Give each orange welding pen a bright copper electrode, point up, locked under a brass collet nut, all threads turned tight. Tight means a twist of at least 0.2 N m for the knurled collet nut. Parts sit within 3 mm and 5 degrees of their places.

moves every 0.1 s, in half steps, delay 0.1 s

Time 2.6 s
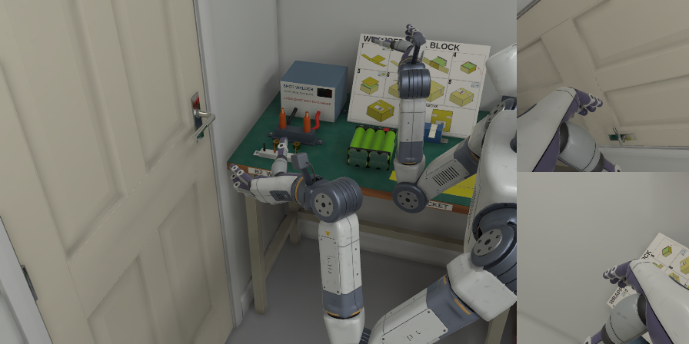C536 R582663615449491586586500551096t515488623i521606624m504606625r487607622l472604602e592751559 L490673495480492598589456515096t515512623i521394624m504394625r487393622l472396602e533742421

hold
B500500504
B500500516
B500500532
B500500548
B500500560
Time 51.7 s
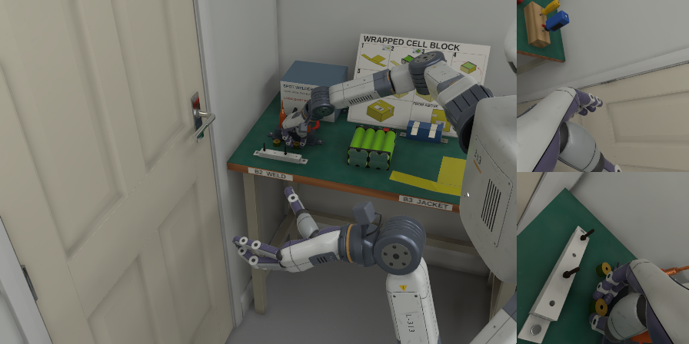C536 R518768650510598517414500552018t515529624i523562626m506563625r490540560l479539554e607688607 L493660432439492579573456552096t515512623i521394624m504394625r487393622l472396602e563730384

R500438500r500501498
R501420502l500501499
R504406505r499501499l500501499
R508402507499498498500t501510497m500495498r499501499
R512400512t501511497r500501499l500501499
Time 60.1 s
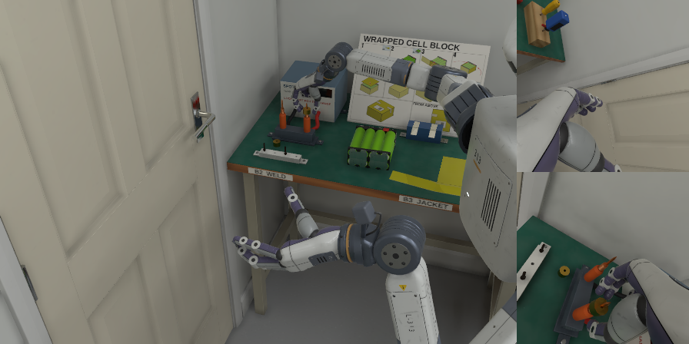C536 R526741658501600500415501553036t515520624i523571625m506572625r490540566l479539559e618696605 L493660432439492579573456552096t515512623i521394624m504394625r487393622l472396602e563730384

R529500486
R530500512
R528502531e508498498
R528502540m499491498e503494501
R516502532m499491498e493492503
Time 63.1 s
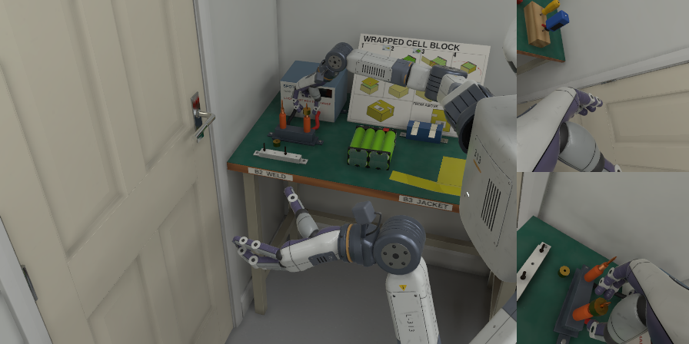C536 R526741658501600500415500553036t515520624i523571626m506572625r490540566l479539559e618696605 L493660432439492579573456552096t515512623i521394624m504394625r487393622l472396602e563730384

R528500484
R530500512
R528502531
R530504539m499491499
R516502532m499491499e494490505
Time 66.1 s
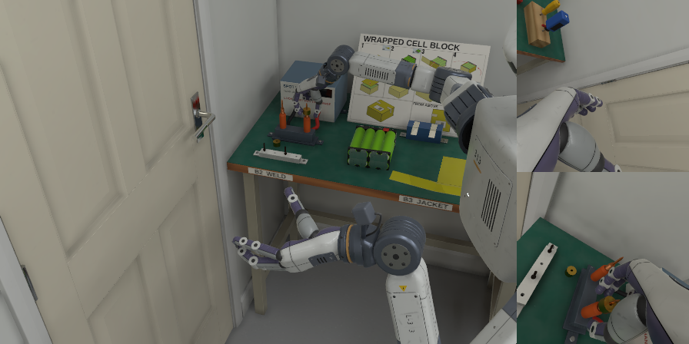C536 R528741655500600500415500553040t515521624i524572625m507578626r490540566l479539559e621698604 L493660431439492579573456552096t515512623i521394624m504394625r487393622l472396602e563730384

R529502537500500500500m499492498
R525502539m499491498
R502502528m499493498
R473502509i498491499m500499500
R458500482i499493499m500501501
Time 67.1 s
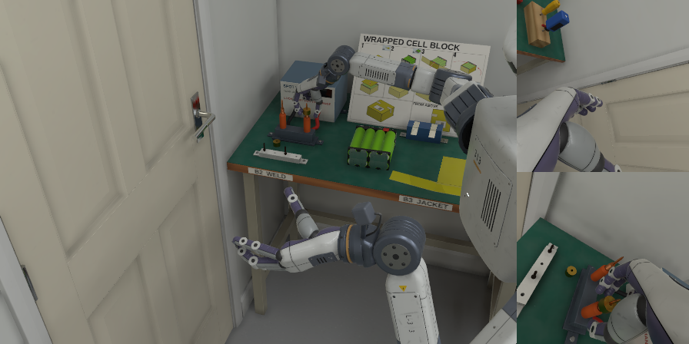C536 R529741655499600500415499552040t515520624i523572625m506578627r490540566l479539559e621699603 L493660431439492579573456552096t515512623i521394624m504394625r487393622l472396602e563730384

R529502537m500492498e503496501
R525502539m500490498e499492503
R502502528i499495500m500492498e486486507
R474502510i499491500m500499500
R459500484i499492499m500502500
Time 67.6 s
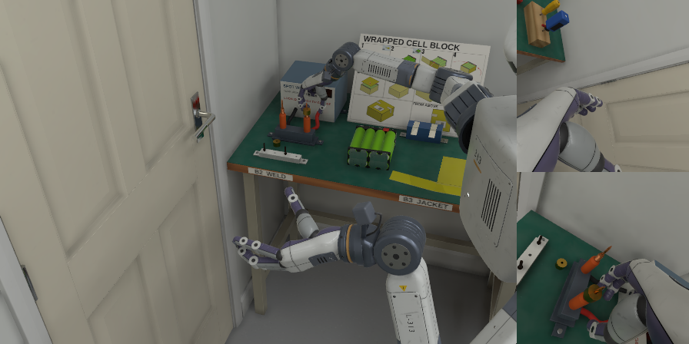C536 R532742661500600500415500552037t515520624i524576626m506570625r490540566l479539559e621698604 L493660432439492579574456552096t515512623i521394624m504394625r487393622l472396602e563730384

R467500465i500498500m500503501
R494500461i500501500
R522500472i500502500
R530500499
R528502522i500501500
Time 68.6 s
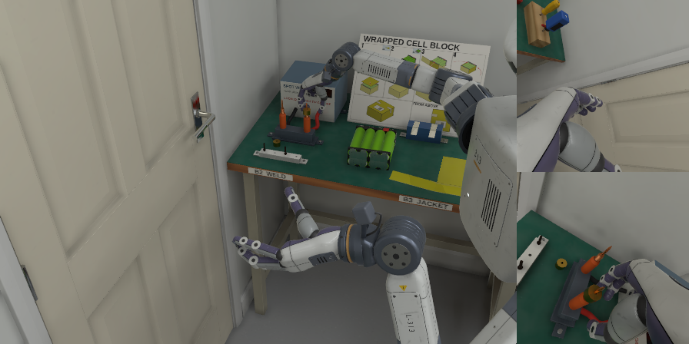C536 R532742661500600500415500552038t515520624i524576626m506570625r490540566l479539559e621699603 L493660432439492579574456552096t515512623i521394624m504394625r487393622l472396602e563730384

R466500466i500497500e495488504
R492500461i500501500
R520500473
R532500498
R528502522m500498500
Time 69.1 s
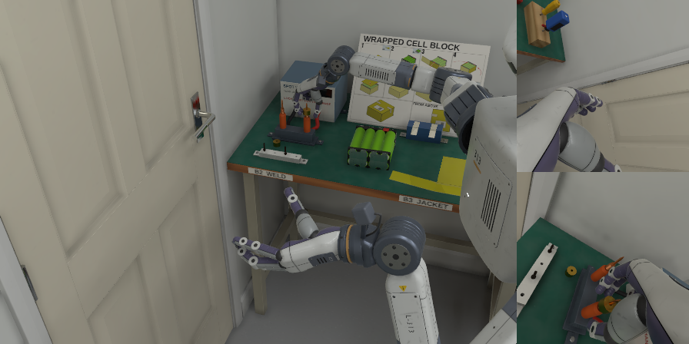C536 R528742655500600500415500552038t515520624i523572625m506575625r490540566l479539559e621698604 L493660431439492579573456552096t515512623i521394624m504394625r487393622l472396602e563730384

R529502537m499492499
R525502537m499491499
R502502528i499495500m500492499
R473502509i499491500m500499500
R461500483i499492499m500502500
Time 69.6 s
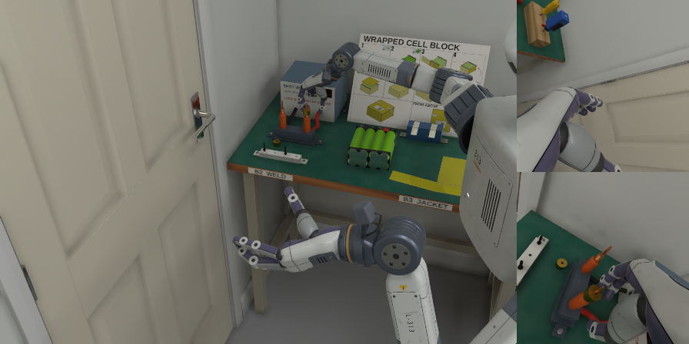C536 R532742661500600500415500552038t515520624i524576626m506570625r490540566l479539559e621698604 L493660432439492579574456552096t515512623i521394624m504394625r487393622l472396602e563730384

R467500465i500498500
R495500462i500501500
R520500473i500502500
R530500499
R528502522e512502497
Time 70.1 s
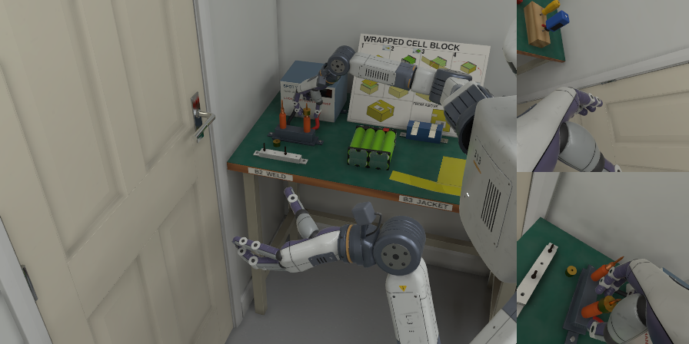C536 R529742655500600500415499552040t515520624i524572625m506578626r490540566l479539559e621699603 L493660431439492579573456552096t515512623i521394624m504394625r487393622l472396602e563730384

R529502537m500492498e504494500
R525502537m500490498
R502502528
R473502509i498491499m500499500
R459500484i499492500m500502501
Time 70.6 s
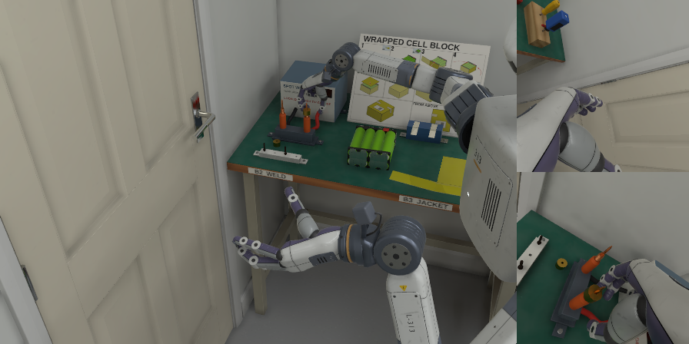C536 R532742661500600500415500552038t515520624i524576625m507571625r490540566l479539559e621698603 L493660432439492579574456552096t515512623i521394624m504394625r487393622l472396602e563730384

R466500466i500498500
R495500462i500501500
R522500472
R532500498
R528502522
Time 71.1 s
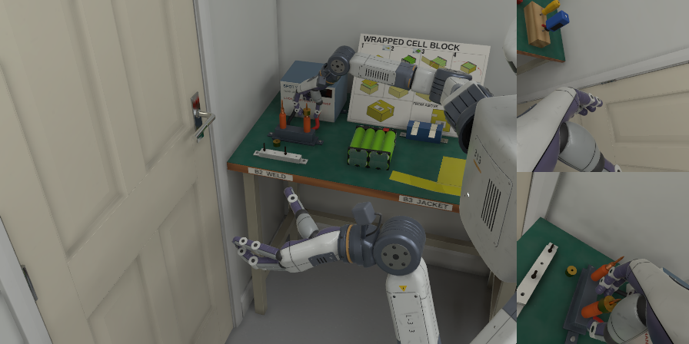C536 R529742655500600500415499552040t515520624i523572625m507578627r490540566l479539559e621698603 L493660431439492579573456552096t515512623i521394624m504394625r487393622l472396602e563730384

R527504538m499492498
R525502539m498490497
R502502528m499492498
R477502511i499492499m500499500e475478512
R465506492i499493499m500502501
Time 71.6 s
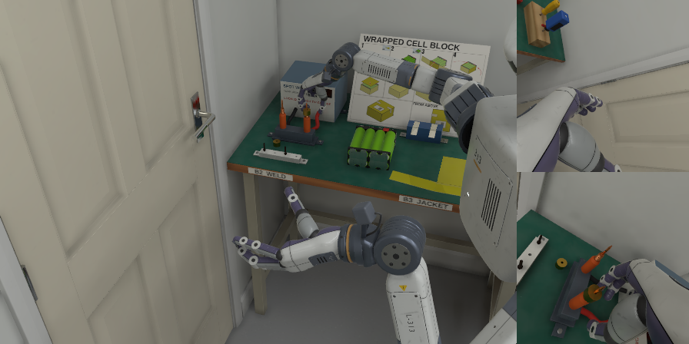C536 R532742661500600500415500552037t515520624i524575625m506570624r490540566l479539559e621699603 L493660432439492579574456552096t515512623i521394624m504394625r487393622l472396602e563730384

R475510485i500498500
R488506488i500501500
hold
hold
hold
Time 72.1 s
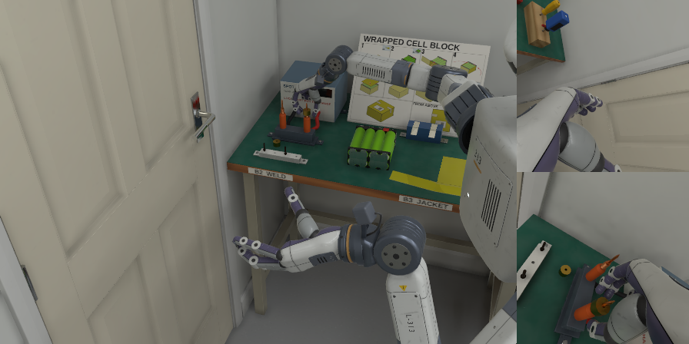C536 R527743659500600500415500552037t515520624i524573625m506573625r490540566l479539559e618696605 L493660432439492579573456552096t515512623i521394624m504394625r487393622l472396602e563730384

hold
R495496489
R492492479
R505492473
R522496476
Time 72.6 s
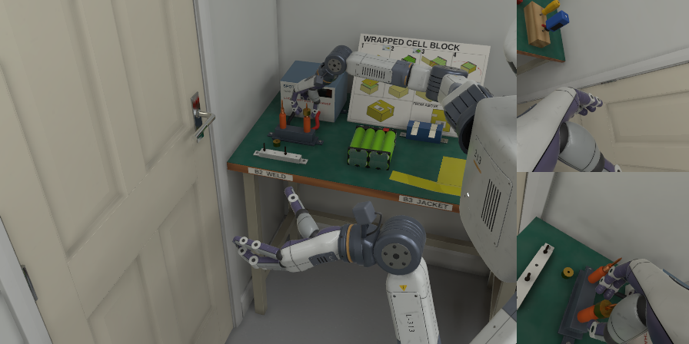C536 R526742657500600500415500552037t515521624i524573625m506573625r490540566l479539559e618696605 L493660432439492579573456552096t515512623i521394624m504394625r487393622l472396602e563730384

R530500499
R530502521
R529502537
R525504537m500491498
R501504526m500492498
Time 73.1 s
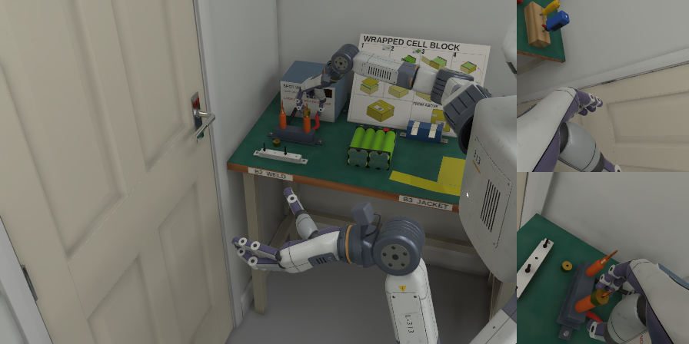C536 R532742659499600500415499552042t515521624i525580626m506575626r490540566l479539559e622699603 L493660431439492579573456552096t515512623i521394624m504394625r487393622l472396602e563730384

R473502509i498491500m500499500
R459500484i499492500
R466500466i500497500m500502501
R494500461i500501500e516502497
R522500472m500501500
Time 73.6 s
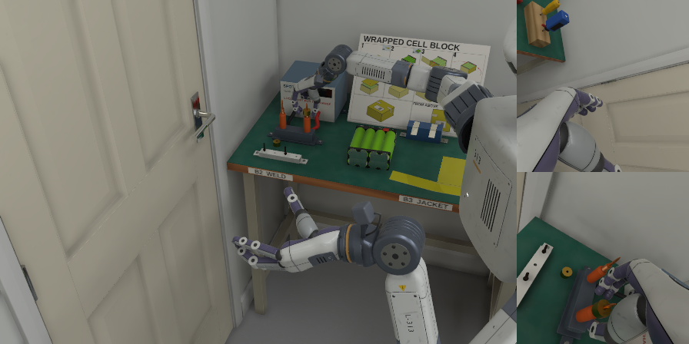C536 R526742657500600500415500552036t515520624i523571625m506572626r490540566l479539559e618697604 L493660432439492579573456552096t515512623i521394624m504394625r487393622l472396602e563730384

R532500498
R528502522
R527502538m499492498
R525502539m499490498
R502502528m500492498
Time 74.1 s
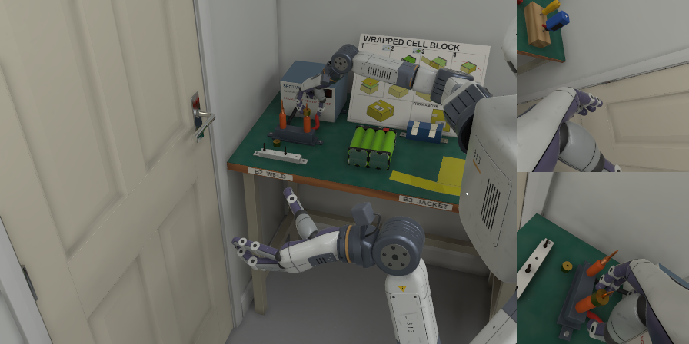C536 R531742659500600500415500552041t515521624i525579626m506575625r490540566l479539559e622699603 L493661431439492579573456552096t515512623i521394624m504394625r487393622l472396602e563730384

R473502509i499492499m500499500
R459500484i499493499m500502501
R467500465i500498500
R494500461i500501500
R522500472
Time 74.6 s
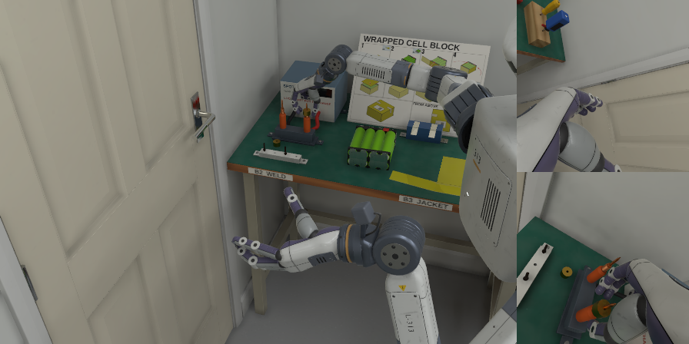C536 R526742658500600500415500552036t515520624i523571625m506572625r490540566l479539559e618697604 L493660432439492579573456552096t515512623i521394624m504394625r487393622l472396602e563730384

R532500498
R528500522e513500498
R527502538m499492498
R525502539m499490497
R502502528m500492498
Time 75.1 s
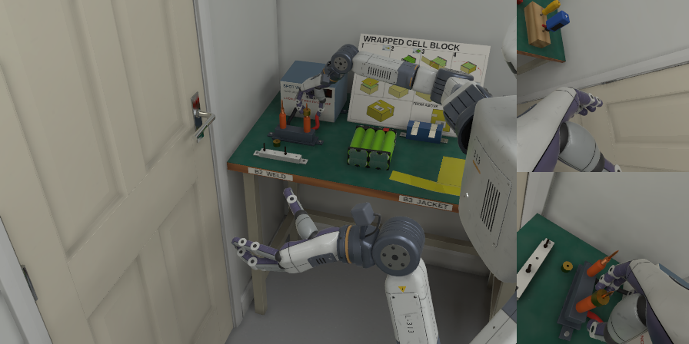C536 R531742659500600500415500552042t515520624i525579626m506575626r490540566l479539559e622698603 L493661431439492579573456552096t515512623i521394624m504394625r487393622l472396602e563730384

R474502510i498491500m500498500
R459500484i499492500m500502501
R467500465i500498500
R494500461i500501500
R521500470
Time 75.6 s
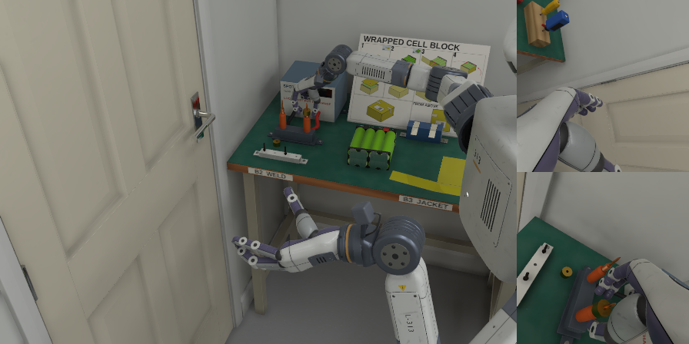C536 R526742658500600500415500552036t515520624i523571626m506572625r490540566l479539559e618697604 L493660432439492579573456552096t515512623i521394624m504394625r487393622l472396602e563730384

R530500499
R529500524
R527502538m499492498
R525502539m499490498e499492503
R502504528m500492498
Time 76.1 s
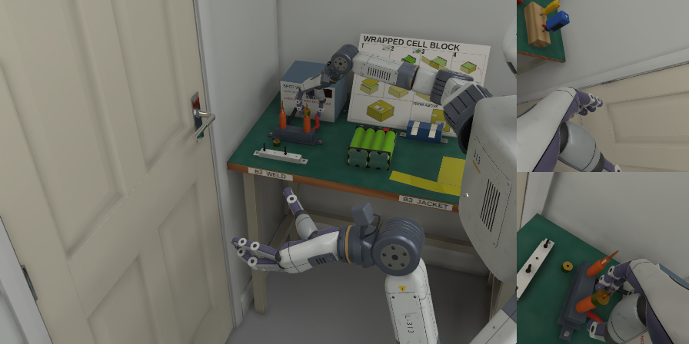C536 R531742659500600500415500552042t515521624i525579626m506575626r490540566l479539559e622699603 L493661431439492579573456552096t515512623i521394624m504394625r487393622l472396602e563730384

R477502511t500503500i499497499m500495500
R466504494t501505499i499497499m501500500
R475508485t501510498i500496499m500498499r500500497l500500498
R488506488t501511498i500494499m500497499l500500497
R497502495t500497501i500501500m500501501r500500501l500500501
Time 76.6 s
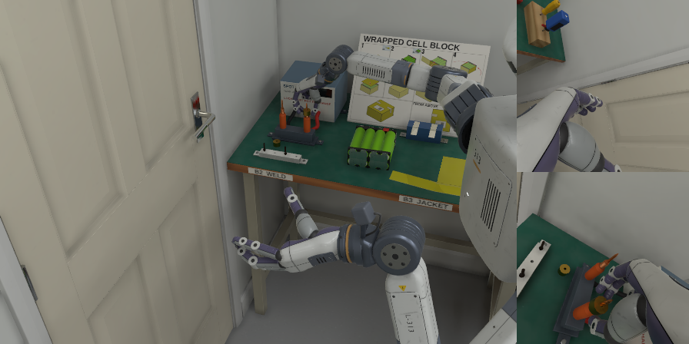C536 R527744660500600500415500552028t515528623i523572625m506569624r490540564l479539558e618697605 L493660431439492579573456552096t515512623i521394624m504394625r487393622l472396602e563730384

Ri500499500l500500502
Rt500493501i500499501
Rt500498500
R500500500500504500500
R501500502500512500500
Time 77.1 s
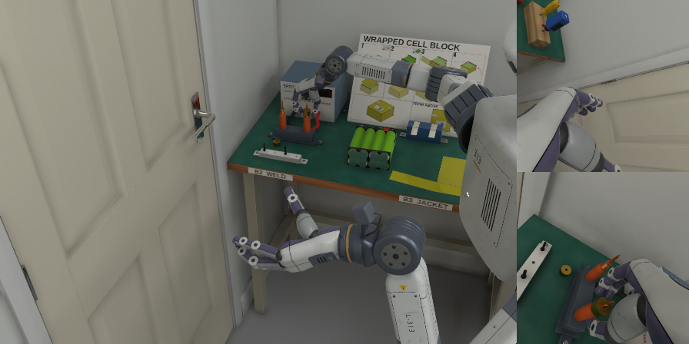C536 R527744659500600500415500553033t515523624i524570626m507570625r490540566l479539559e618697604 L493660431439492579573456552096t515512623i521394624m504394625r487393622l472396602e563730384

R501500502500520500500
R501500502500528500500
R500500500500528500500
R500500500500524500500
R500500500500514500500
